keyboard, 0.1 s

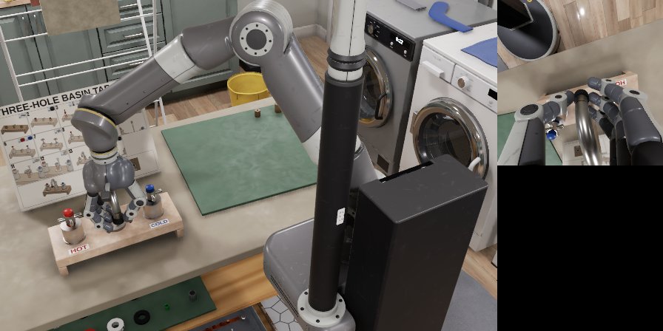R -326 884 957, 0 100 0, -100 0 -10, 24, tips 0 -22 175, 30 21 177, 0 25 178, -30 21 177. Base. Camera 1054, -1 61 79, 100 2 0

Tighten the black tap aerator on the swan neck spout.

> f1 q10 x15 ring 0 -1 0
